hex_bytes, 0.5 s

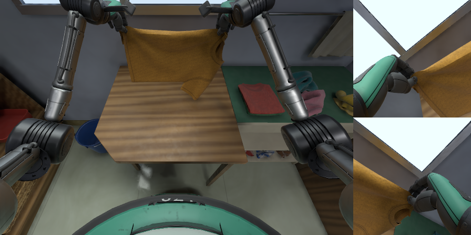R 160 246 559, 1 90 43, 3 -43 90, 0, tips 16 45 122, 21 60 126, 4 59 125, -13 54 122, -27 55 109. L -199 248 577, 1 91 42, -3 42 -91, 0, tips 19 -48 121, 20 -61 126, 4 -53 124, -12 -52 122, -28 -53 109. Base. Head 0 52. Camera 1360, 0 82 57, 100 0 0

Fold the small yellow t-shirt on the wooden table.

7EE57C8AD7E57E384AFFF80080080080080080080080080080080080080080080080DA2F8D182B81C843FFF80080080080080080080080080080080C800800800800800800800800800
